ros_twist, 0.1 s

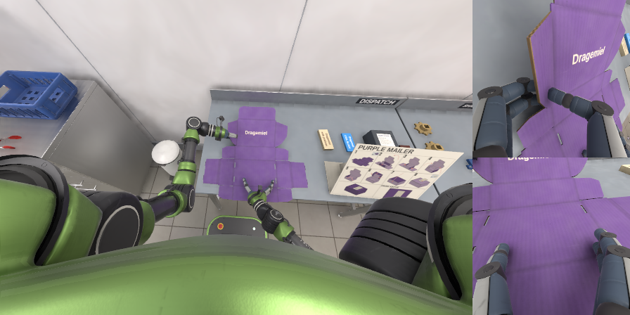R 357 -97 18, 87 -12 -49, -10 -99 6, 126, tips 0 -77 145, 12 74 147, -12 74 147. L 597 53 80, 34 -58 -74, -40 -80 44, 0, tips 0 3 127, 12 -14 128, -12 -10 130. Base. Camera 93 3 829, 44 3 -90, 7 -100 0

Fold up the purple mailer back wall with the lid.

right_twist: {linear: {x: 0.000, y: 0.000, z: 0.000}, angular: {x: 0.00, y: 0.00, z: 0.00}}
right_gripper: {position: 0.118}
right_thumb: {thumb_x: 0.000, thumb_y: 0.000, thumb_z: 0.000}
right_index: {index_x: 0.000, index_y: 0.000, index_z: 0.000}
right_middle: {middle_x: 0.000, middle_y: 0.000, middle_z: 0.000}
left_twist: {linear: {x: -0.074, y: -0.003, z: 0.061}, angular: {x: 0.13, y: -0.33, z: -0.20}}
left_gripper: {position: 0.000}
left_thumb: {thumb_x: 0.000, thumb_y: 0.000, thumb_z: 0.000}
left_index: {index_x: 0.000, index_y: 0.000, index_z: 0.000}
left_middle: {middle_x: 0.000, middle_y: 0.000, middle_z: 0.000}
cmd_vel: {linear: {x: 0.000, y: 0.000}, angular: {z: 0.00}}
